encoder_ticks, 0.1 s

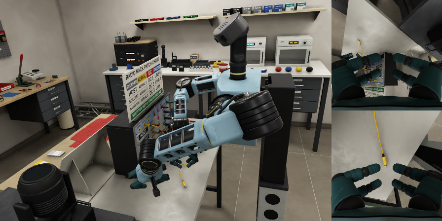R joints 80 4 -106 108 76 -78 -94, 281 59 900, -1 -2 -100, -93 -36 2, 21, tips 19 -19 109, 19 18 109, -19 18 109, -19 -19 109. L joints 44 130 -66 134 -43 42 23, 315 365 1044, 34 -43 -84, 79 61 0, 21, tips 19 18 109, 19 -19 109, -19 -19 109, -19 19 109. Torso joints 762. Base. Camera -38 997 1607, 35 -85 -38, -93 -35 -8
2963,2096,838,3276,2915,1166,973,21,19,-19,109,19,18,109,-19,18,109,-19,-19,109,2552,3532,1294,3576,1554,2526,2304,21,19,18,109,19,-19,109,-19,-19,109,-19,19,109,762,0,0,2048

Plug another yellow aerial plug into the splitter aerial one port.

2936,2047,809,3221,2886,1198,889,21,19,-18,109,19,18,109,-19,18,109,-19,-19,109,2552,3532,1295,3577,1554,2525,2305,20,19,18,109,19,-19,109,-19,-18,109,-19,19,109,762,0,0,2048
